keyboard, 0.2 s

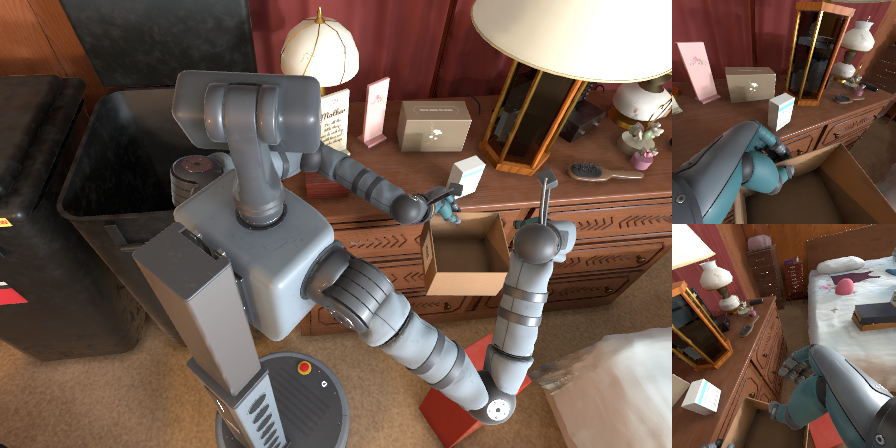R 411 644 530, -6 70 72, 99 10 -2, 40, tips 15 19 124, 21 74 125, 4 74 125, -12 75 122, -28 77 109. L 312 771 658, 68 73 -5, -9 1 -100, 0, tips 15 -37 123, 21 -49 124, 5 -50 125, -12 -50 119, -27 -49 108. Camera 1696, 2 77 63, 100 -3 0

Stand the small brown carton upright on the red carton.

R> f12 w1 i1
